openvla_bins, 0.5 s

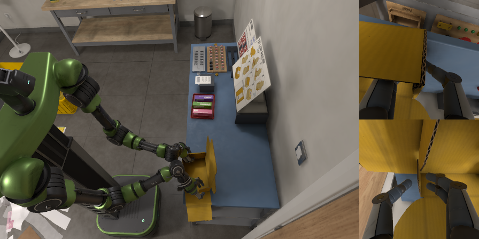R 124 392 1274, 55 39 74, -19 -80 56, 28, tips 0 -23 146, 12 22 146, -12 22 146. L 75 237 1430, 53 48 70, -5 -80 59, 3, tips 0 11 142, 12 -9 144, -12 -10 145. Base. Camera 2155, -9 -54 -83

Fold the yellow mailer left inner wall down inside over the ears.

121 96 118 159 98 155 57 128 128 128 128 128 128 128 128 128 128 128 128 128 128 128 0 128 128 128 128 128 128 128 128 128 128 128 128
